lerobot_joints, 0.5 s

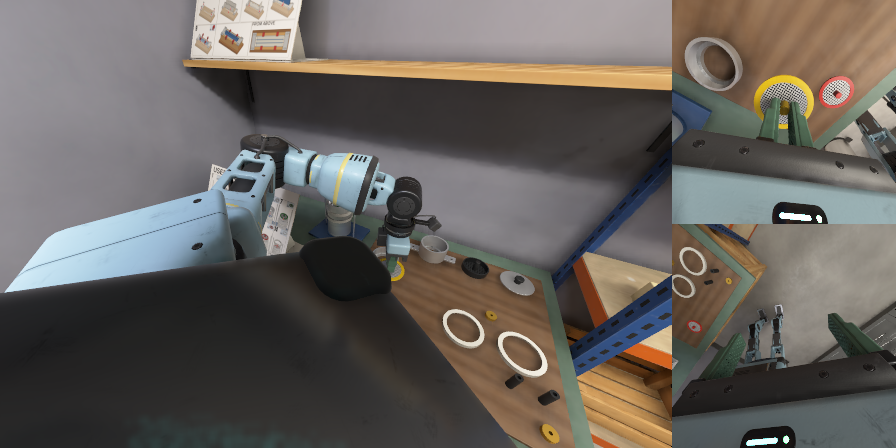R joints 147 43 -101 90 121 -109 49, 431 -259 483, 0 -1 -100, 0 -100 1, 110. L joints 108 73 -105 115 87 -80 8, 394 378 143, 0 -1 -100, -57 -82 1, 12. Torso joints 492. Base. Head 64 38. Camera 85 78 598, 34 71 -62, 90 -44 0
{"right_j1.pos": 146.5, "right_j2.pos": 42.9, "right_j3.pos": -101.0, "right_j4.pos": 89.7, "right_j5.pos": 121.2, "right_j6.pos": -108.6, "right_j7.pos": 48.7, "right_grip.pos": 100, "left_j1.pos": 108.0, "left_j2.pos": 73.1, "left_j3.pos": -104.6, "left_j4.pos": 115.4, "left_j5.pos": 87.0, "left_j6.pos": -79.6, "left_j7.pos": 7.8, "left_grip.pos": 11, "t1.pos": 491.9, "forward.pos": 0.0, "left.pos": 0.0, "turn_left.pos": 0.0, "pan.pos": 64.1, "tilt.pos": 38.0}

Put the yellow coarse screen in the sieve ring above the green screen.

{"right_j1.pos": 146.5, "right_j2.pos": 42.9, "right_j3.pos": -101.0, "right_j4.pos": 89.7, "right_j5.pos": 121.1, "right_j6.pos": -108.6, "right_j7.pos": 48.7, "right_grip.pos": 100, "left_j1.pos": 109.3, "left_j2.pos": 86.0, "left_j3.pos": -99.6, "left_j4.pos": 106.7, "left_j5.pos": 89.6, "left_j6.pos": -86.0, "left_j7.pos": -13.9, "left_grip.pos": 7, "t1.pos": 491.9, "forward.pos": 0.2, "left.pos": 0.0, "turn_left.pos": 0.0, "pan.pos": 64.0, "tilt.pos": 38.1}
